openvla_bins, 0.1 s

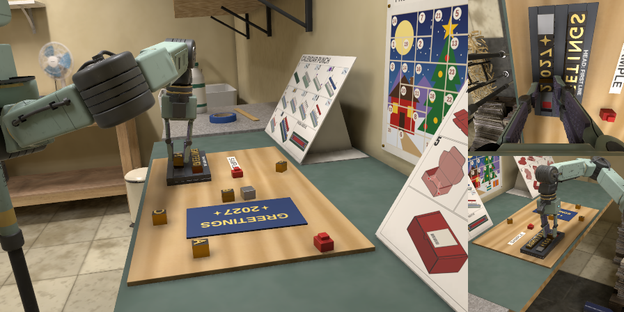R -141 -6 965, -5 96 27, 99 1 15, 25. Camera 1177, -7 -96 -28

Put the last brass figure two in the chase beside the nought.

128 130 129 128 128 127 45
